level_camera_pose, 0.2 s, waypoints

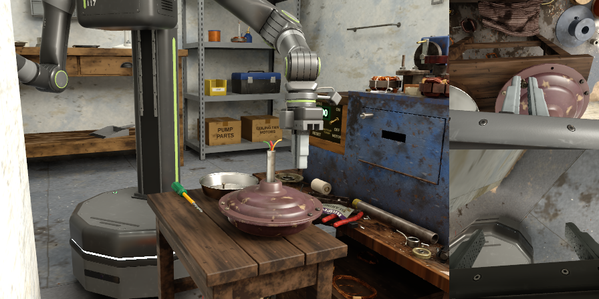R -678 153 1128, 0 100 0, -93 0 37, 110. L 166 212 863, 0 99 -14, 30 -13 -95, 9. Camera 778, 0 21 98, 100 0 0
R331538532500600500407500537110 L541553466500599486530487405009

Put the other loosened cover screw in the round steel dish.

R330538532500600500407500537110 L532554475498599486530487405006
